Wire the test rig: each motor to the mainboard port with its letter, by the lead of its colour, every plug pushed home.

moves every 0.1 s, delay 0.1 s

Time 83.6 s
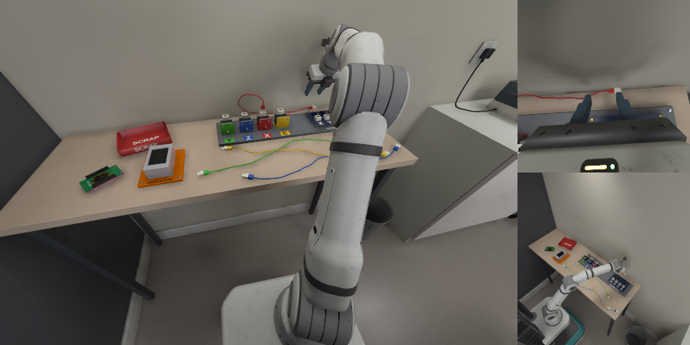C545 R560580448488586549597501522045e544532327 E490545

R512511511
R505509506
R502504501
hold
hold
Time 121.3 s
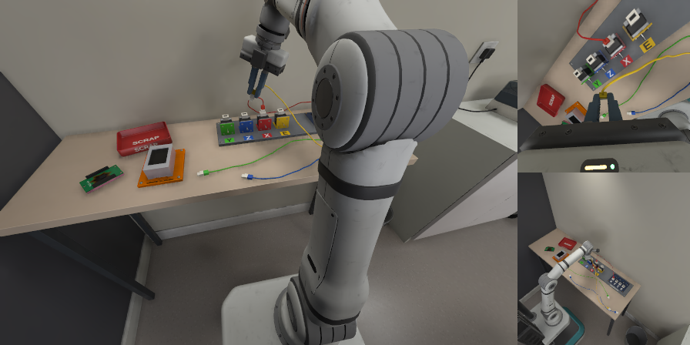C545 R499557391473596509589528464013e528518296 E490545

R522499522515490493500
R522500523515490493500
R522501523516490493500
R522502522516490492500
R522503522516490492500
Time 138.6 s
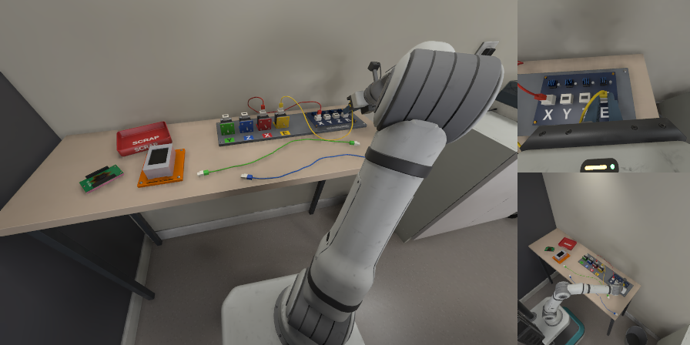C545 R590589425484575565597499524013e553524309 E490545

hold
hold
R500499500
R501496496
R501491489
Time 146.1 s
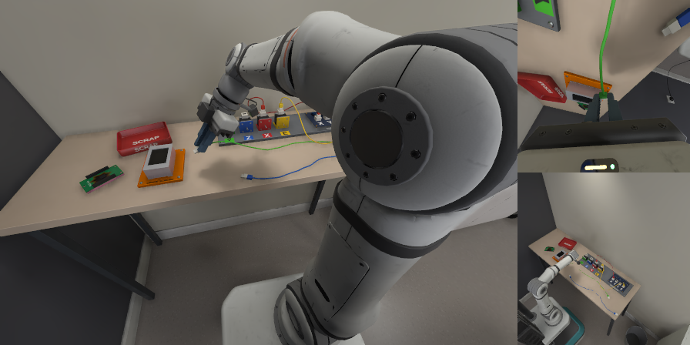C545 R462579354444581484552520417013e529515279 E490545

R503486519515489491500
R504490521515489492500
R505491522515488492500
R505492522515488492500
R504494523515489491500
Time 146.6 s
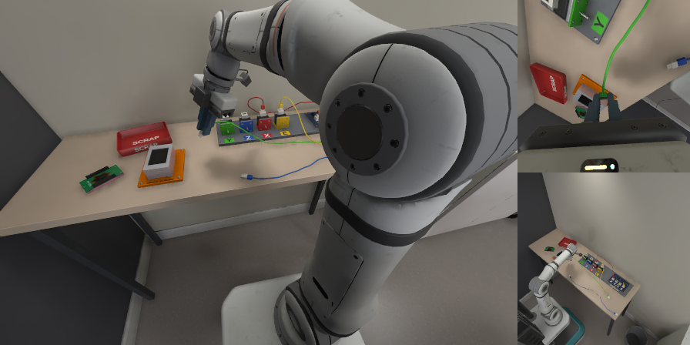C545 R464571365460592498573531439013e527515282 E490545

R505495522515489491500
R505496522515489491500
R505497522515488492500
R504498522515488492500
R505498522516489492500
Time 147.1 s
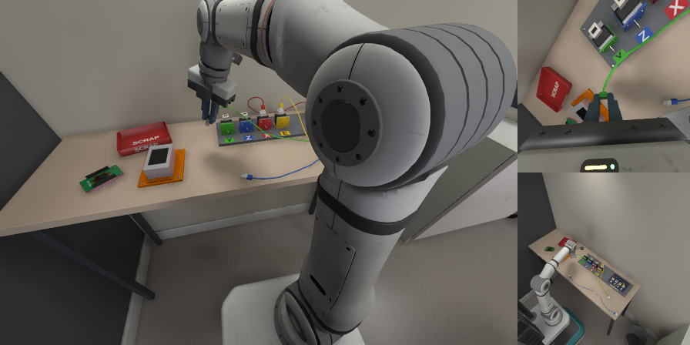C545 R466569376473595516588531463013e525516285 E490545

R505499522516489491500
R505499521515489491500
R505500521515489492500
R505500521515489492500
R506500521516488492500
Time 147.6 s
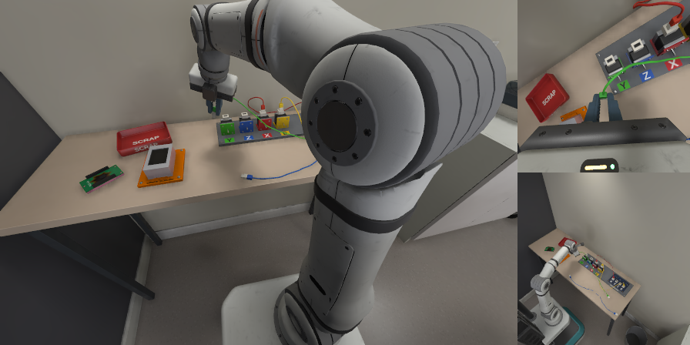C545 R469569388482591536596524489013e524516285 E490545

R505502522515488491500
R505503521515489491500
R505504521515489492500
R505505520515489492500
R505508520512491494500
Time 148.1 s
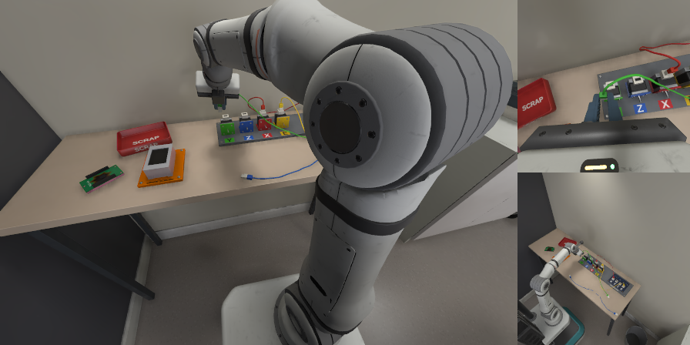C545 R472570398485582556599509514013e524516284 E490545

R503511518508494495500
R502511513504497498500
R501508507502499499500
R501504503
R500502501
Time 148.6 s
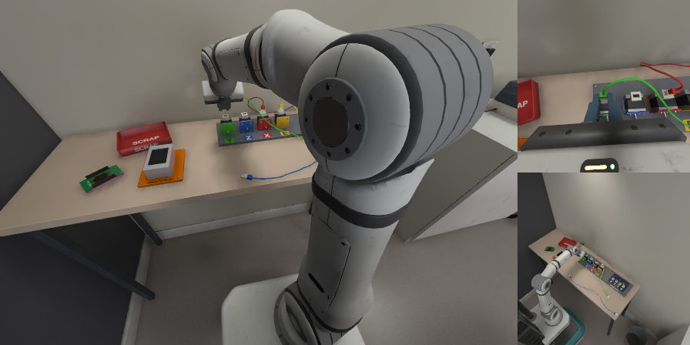C545 R473575405485577563598501522013e524516287 E490545

hold
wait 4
R500501500
R501503500
R501504501500501500500
R501504501
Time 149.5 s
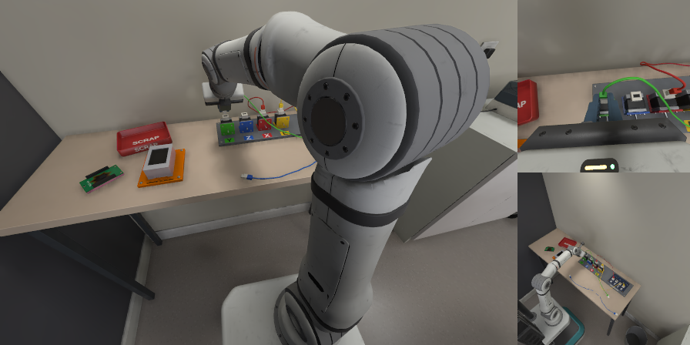C545 R473576405485577563598501522013e524516287 E490545

R500504501
R500504500
R500504500
R500504500
R500505500
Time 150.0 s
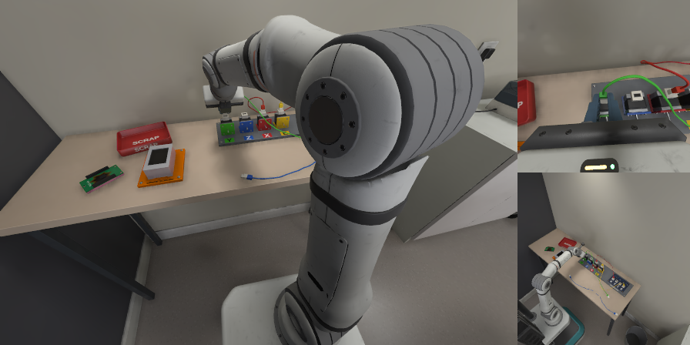C545 R473578405486577563598501521013e523516287 E490545

R500507500
R500512500499500499500
R500518501497500499500
R499523502495500499500
R499524502495500499500
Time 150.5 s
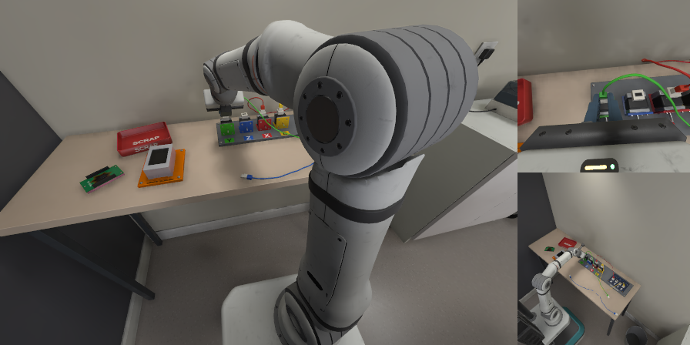C545 R473580406486576563598501521013e523516288 E490545

R499525503
R499523502
R499513501496501499500
R500503500498501500500
R500501500499500500500
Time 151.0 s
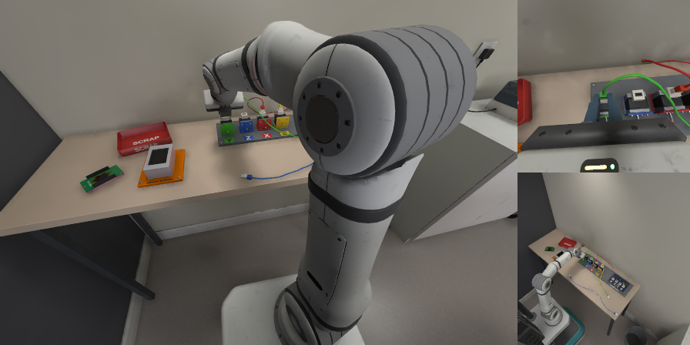C545 R473580406487576564598500521013e523516288 E490545

hold
hold
hold
R500500500499500500510
hold
R500500500
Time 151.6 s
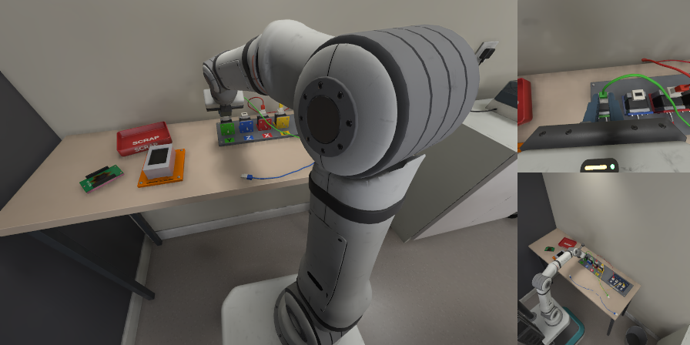C545 R473580406486577563598500521020e523516288 E490545

hold
R500499499
R501495495
R503490490
R505481481
R508474476499499499500
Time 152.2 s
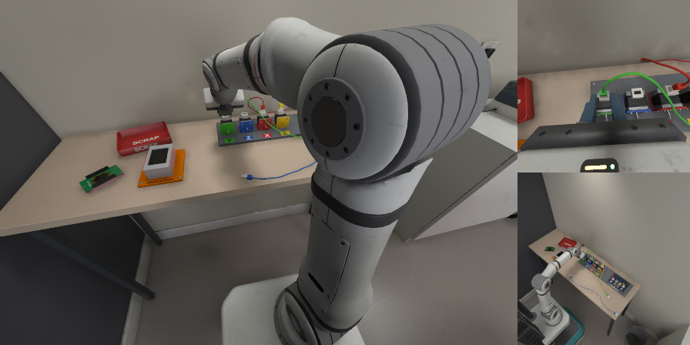C545 R474578404486577563598500521023e524516286 E490545

R513466478495496495500
R520465486491494491515
R531472493489492489500
R541483495488491488500
R547491496487491488500
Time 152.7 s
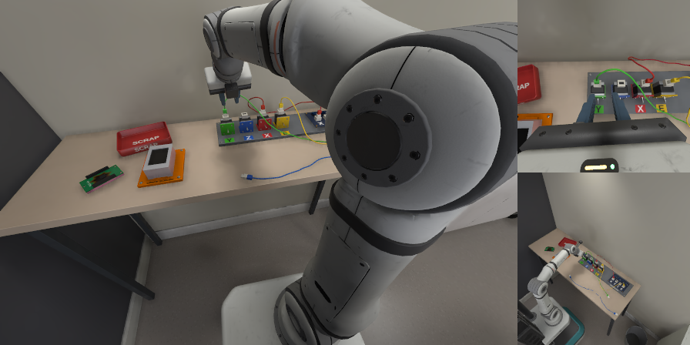C545 R482563395490584554596493528035e528515279 E490545

R548496497487491488500
R548498497488491488500
R549499497488491487500
R548500497487491487500
R548501497487491487500
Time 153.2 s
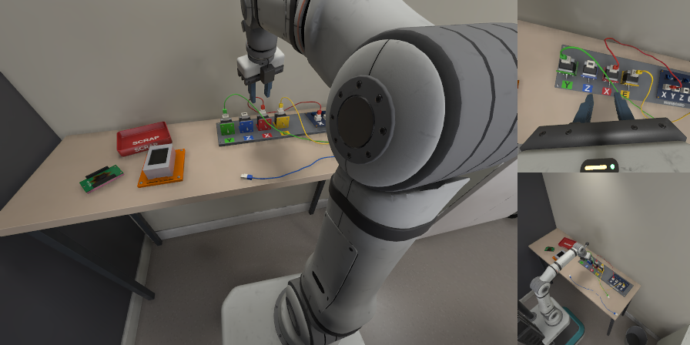C545 R506561393501594534587482546038e528515284 E490545

R548501496488491487500
R549501496488491487500
R549500496488491487500
R548501497487491487500
R548500497488491487500
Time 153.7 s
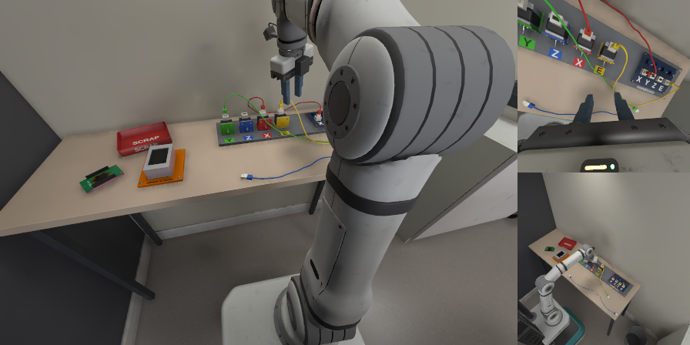C545 R528561391516597516575478562038e529516291 E490545

R548501497488491487500
R548501496488491487500
R548501496487491487500
R548503497487491487500
R548505497488491487500
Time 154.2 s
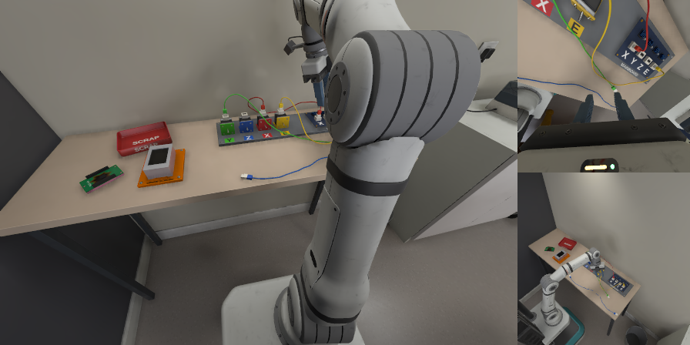C545 R554561388537593497557479579038e532518298 E490545

R547509496488491487500
R545513496488491487500
R540522497488491487500
R533531497488491487500
R525537498488491488500
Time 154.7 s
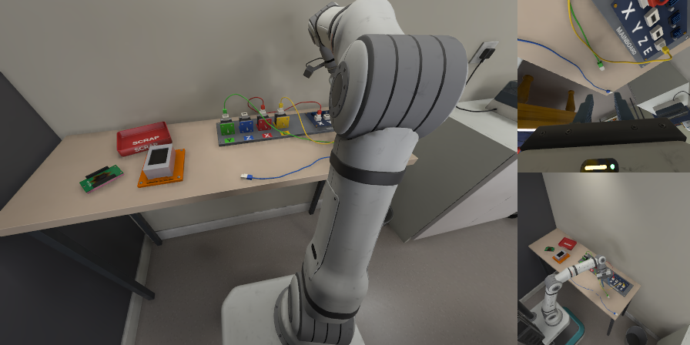C545 R577567386558580485540488591038e534519302 E490545

R517540499488491488500
R510537500490493490500
R505530499493495493500
R502521499
R500513500499499499500
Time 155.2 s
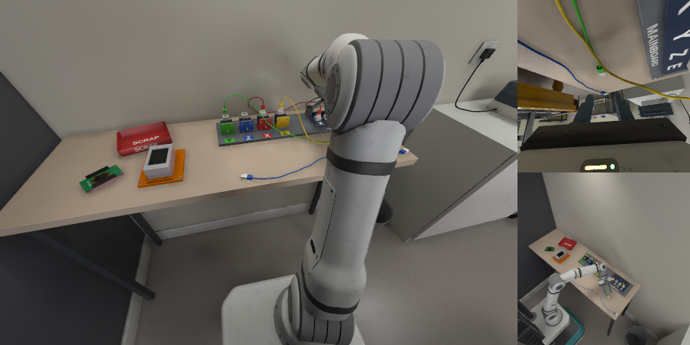C545 R586585385573565480526500596038e535521308 E490545

R499506500
hold
hold
hold
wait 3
R500504500501497500484
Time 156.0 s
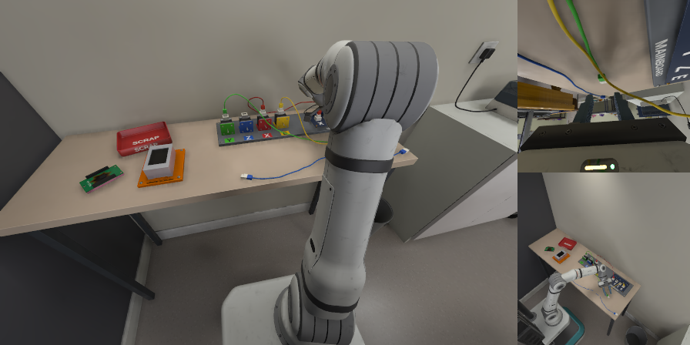C545 R586588385574565480525500597038e535522309 E490545

R499509500501494500500
R499513500500492499500
R499515501500491499500
R500515501
R500512500
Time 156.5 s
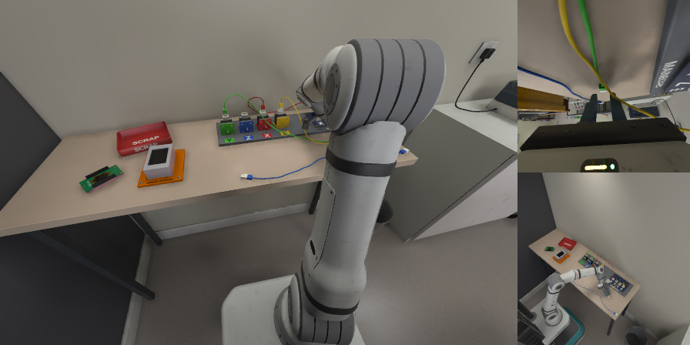C545 R585594386576564489514500599022e534521307 E490545

R500509500
R500506500
hold
hold
R500501500500499500478
hold
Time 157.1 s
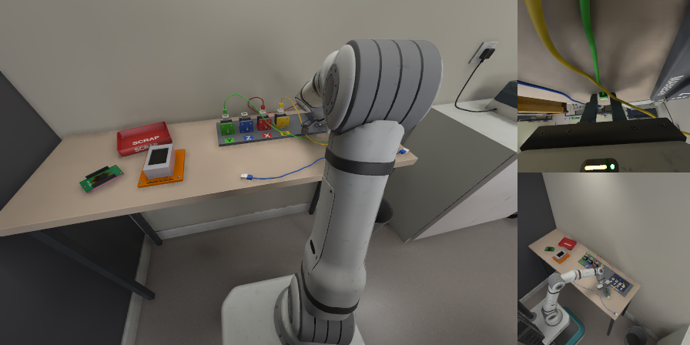C545 R585597386576564490514499599022e534521308 E490545

hold
hold
hold
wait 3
R500496500
R500490500500501501500
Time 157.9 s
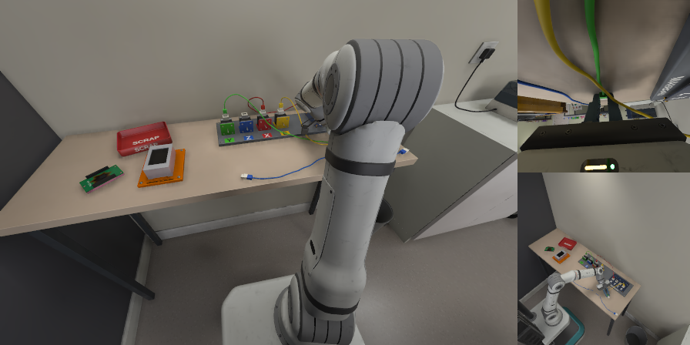C545 R585597386576564490513500599013e534521307 E490545

R500484500502502503500
R501481501505504506500
R500479502509507509500
R500478503511509512500
R499479505512510513500
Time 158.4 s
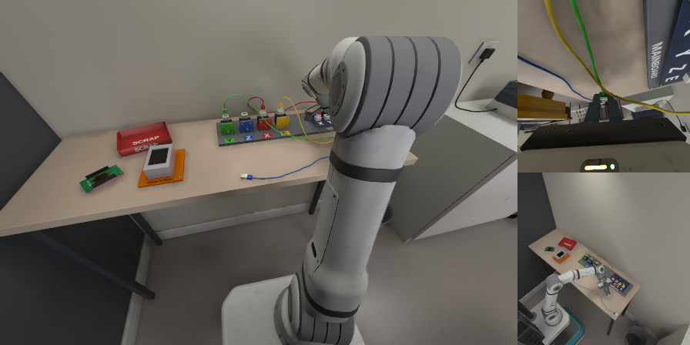C545 R585589386569572491521493598013e535520304 E490545

R498480506512510513500
R496483509512511513500
R495486512512511514500
R494490515512510514500
R493492516513510513500
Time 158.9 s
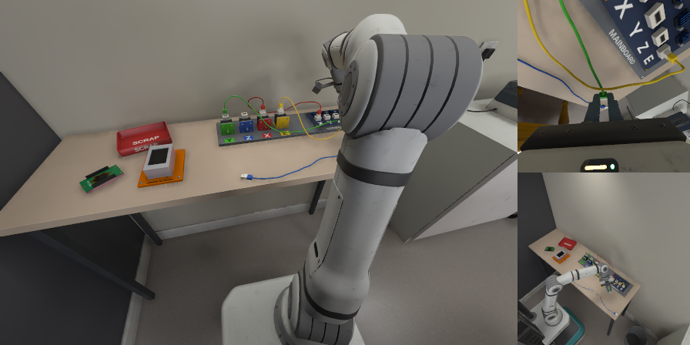C545 R584580391549587497541480589013e537519302 E490545

R493494516513510513500
R493495516512510514500
R493496516512510514500
R493497516512510513500
R493497516513510513500
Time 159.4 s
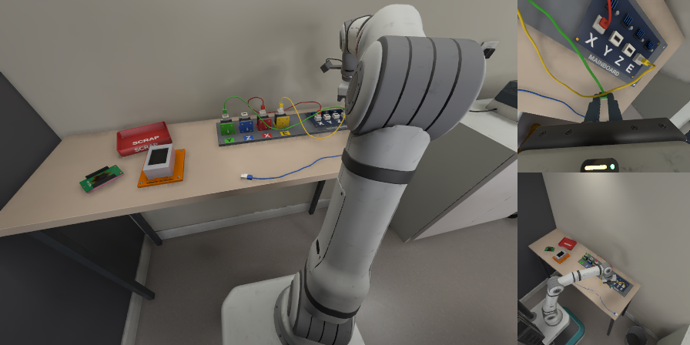C545 R580577399528595510562474574013e539520303 E490545

R494498516512510514500
R493498515512510514500
R493499515512510513500
R493499515513510513500
R494499515513510514500
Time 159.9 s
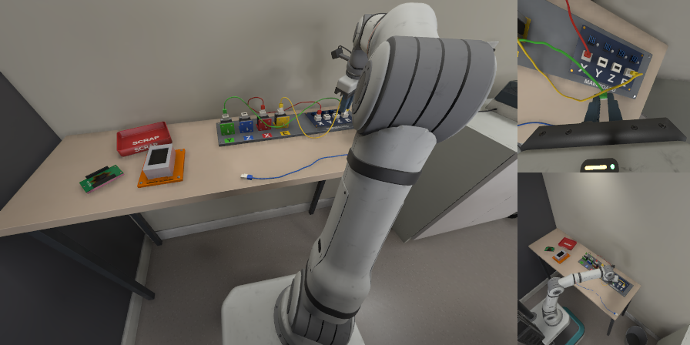C545 R577577407510596527579476556013e541520303 E490545

R494501515512511514500
R493501514512510513500
R493502514513510513500
R494503514513510513500
R494505514512510514500
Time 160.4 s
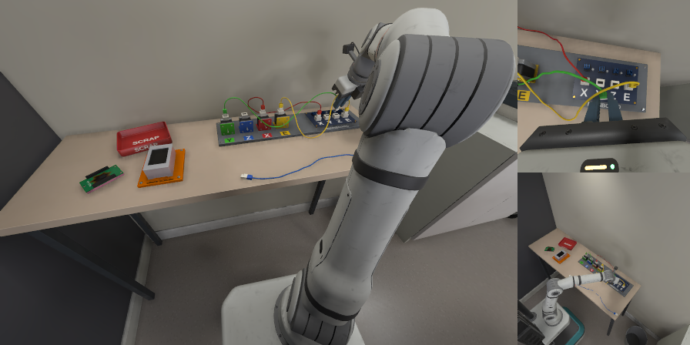C545 R573577414495588548592486536013e542519300 E490545

R495507514512510513500
R495510512510508510500
R495512510507506507500
R496512508
R497509505501501502500
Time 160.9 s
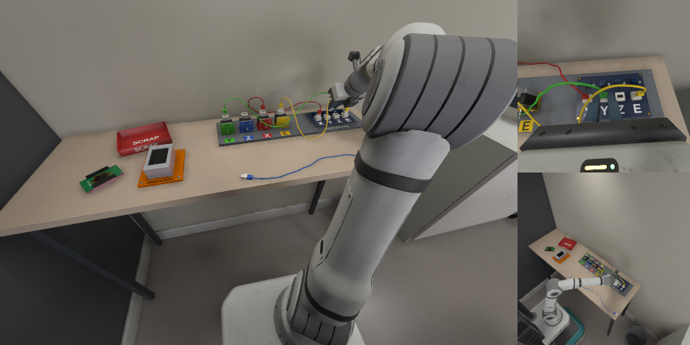C545 R571581420488577562598497522013e543519299 E490545

R498504503
R500501501
hold
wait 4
R500502500
R500503500
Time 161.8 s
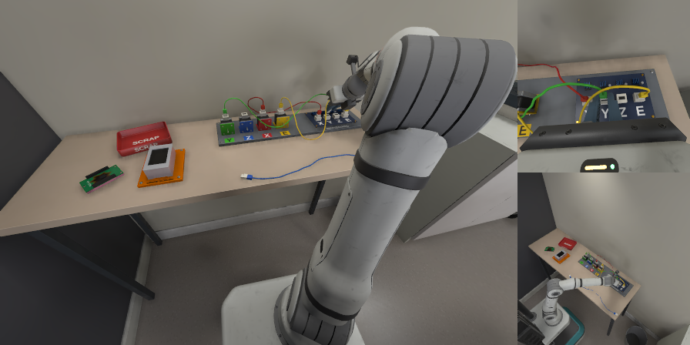C545 R570584422487577563598499521013e543520301 E490545

R500505500
R500504500
R500504500
R500504500
R500504500500501501500
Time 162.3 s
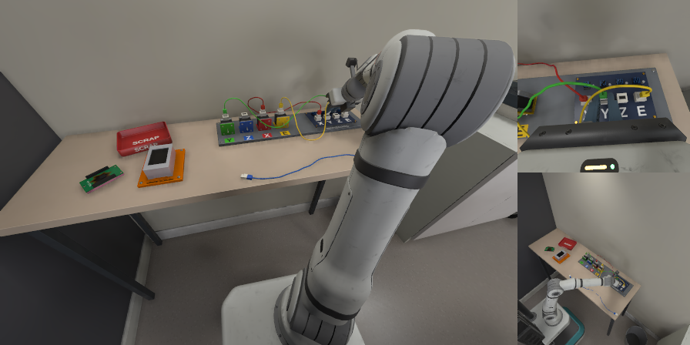C545 R570586422487577563598499521013e543520301 E490545

R500505500
R500505500500500500500
R500507500
R500512501498500500500
R500518502497500500500
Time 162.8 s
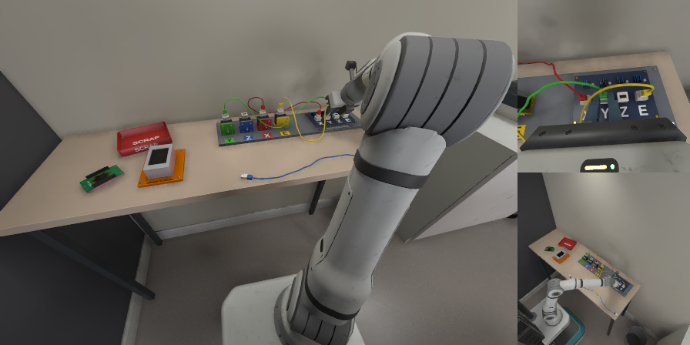C545 R570588422487576564598499521013e544520302 E490545

R500524503495500499500
R501525503495500499500
R501525503
R501523503
R500514502497500499500
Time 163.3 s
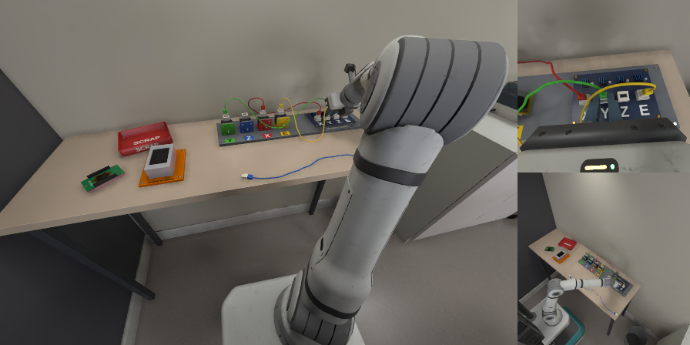C545 R571589423487576563598499520013e544520304 E490545

R500504500499500500500
R500502500
hold
R500501500500500500500
hold
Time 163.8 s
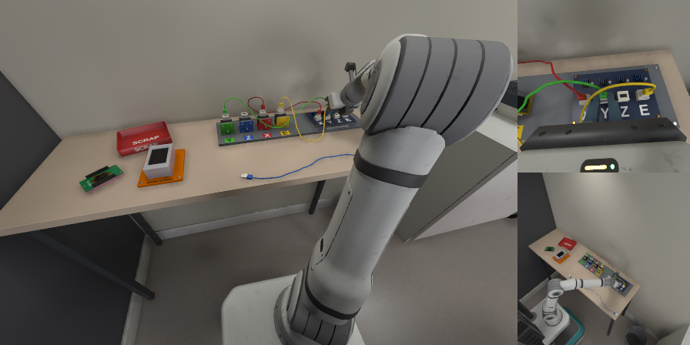C545 R570589422487577563598499520013e544520302 E490545

hold
hold
hold
R500501500499500500510
hold
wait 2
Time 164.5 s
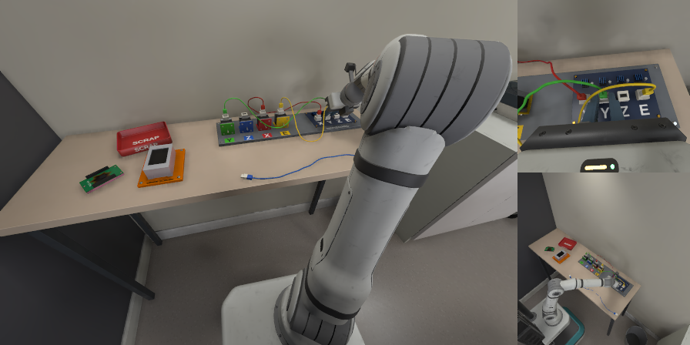C545 R570589422487577563598500520018e544520302 E490545

R500499499
R501495496
R502491490
R501486483
R498483478499501501500
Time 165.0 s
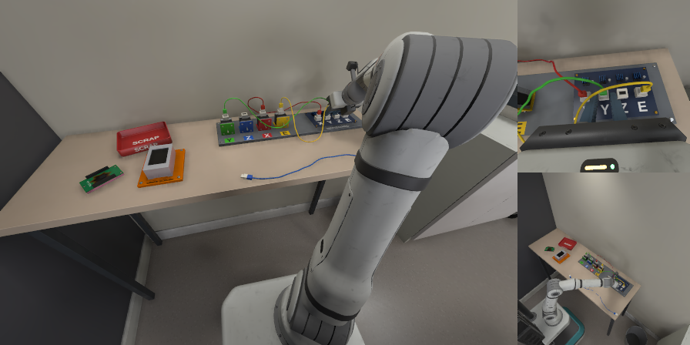C545 R571587419487577563598500520023e543519300 E490545

R492485475496504503500
R486489474492507506515
R481493474489509509500
R479495475487511510500
R478497477486512511500
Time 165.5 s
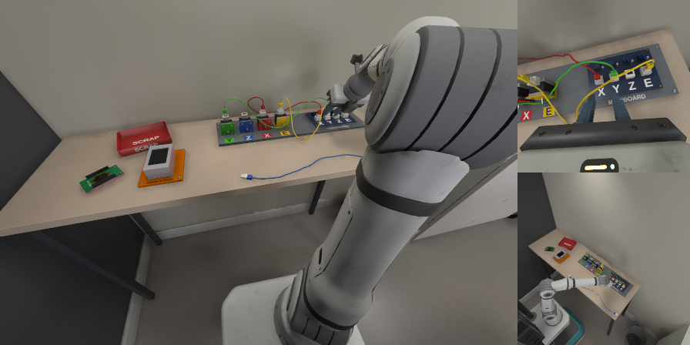C545 R565581406486582555599511509035e539517290 E490545

R477498478486512511500
R476499478486511511500
R475499477486511511500
R476499478486512511500
R475500479486512511500
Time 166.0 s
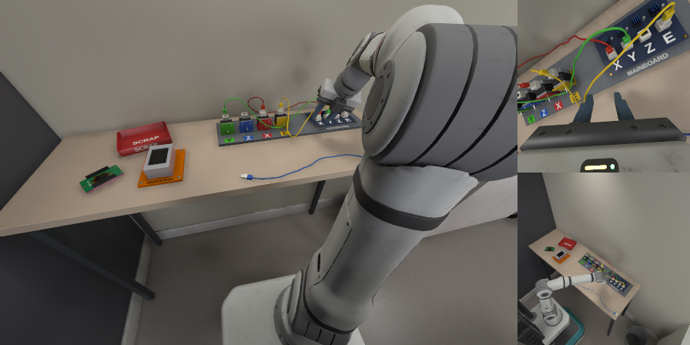C545 R553580395479590538595528484038e536516286 E490545

R475501479486512511500
R475501479486511511500
R476500478486511511500
R476500479486511511500
R475500478486512511500
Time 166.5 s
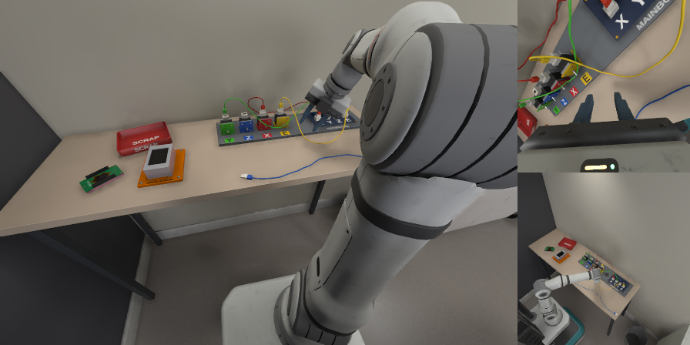C545 R540581384468592521582538457038e535515283 E490545

R475500479486512511500
R475500479486512511500
R475500479486511511500
R476500478486511511500
R476500479486512511500
